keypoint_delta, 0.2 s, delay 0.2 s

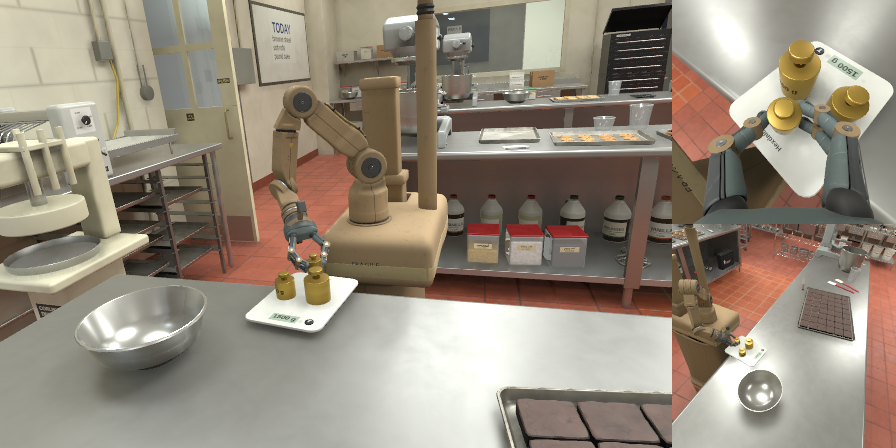R -81 397 899, 32 58 -75, -92 -1 -39, 26, tips 0 -20 121, 10 20 123, -10 20 123. Camera 464, -3 33 95, 100 8 0

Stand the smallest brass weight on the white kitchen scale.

R499510500489499494516499505t500525488i500479492m500479492
